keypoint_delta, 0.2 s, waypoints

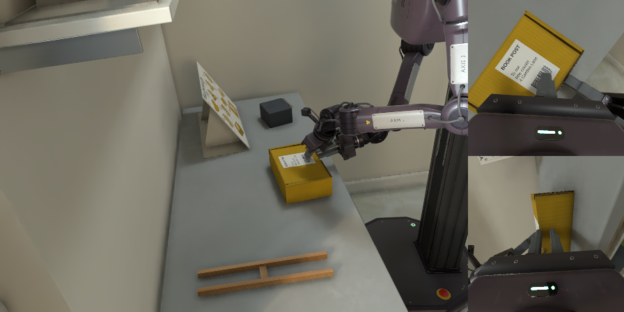R 209 786 1178, -97 21 -14, 21 98 3, 16. L 164 762 1142, -32 86 40, 78 1 62, 0. Base. Camera 850, -7 54 84, 99 13 0

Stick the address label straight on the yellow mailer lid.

R524498506492464499506531501 L502472497506502502499502497 B500501500
